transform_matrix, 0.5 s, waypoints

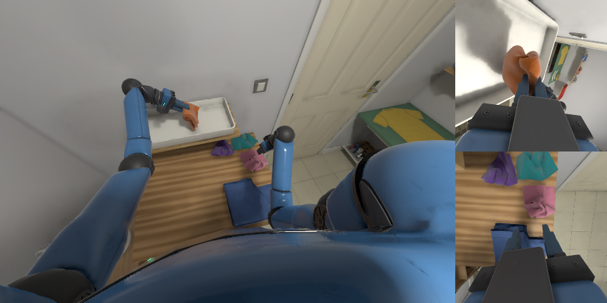R 486 -321 1073, 33 5 -94, 17 -99 1, 47. L 712 31 1246, 6 -76 -65, 0 -65 76, 14. Base. Camera 98 -18 1750, 53 -14 -84, -26 -97 0
right matrix: 0.927 0.172 0.335 0.486 0.164 -0.985 0.053 -0.321 0.339 0.006 -0.941 1.073; gripper: 0.047
left matrix: 0.998 0.001 0.062 0.712 0.048 -0.649 -0.759 0.031 0.039 0.761 -0.648 1.246; gripper: 0.014
base: 0.000 0.000 0.000

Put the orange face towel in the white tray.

right matrix: 0.926 0.172 0.335 0.486 0.164 -0.985 0.053 -0.321 0.339 0.006 -0.941 1.073
left matrix: 0.999 0.003 0.049 0.716 0.037 -0.693 -0.720 0.106 0.032 0.721 -0.692 1.211; gripper: 0.007
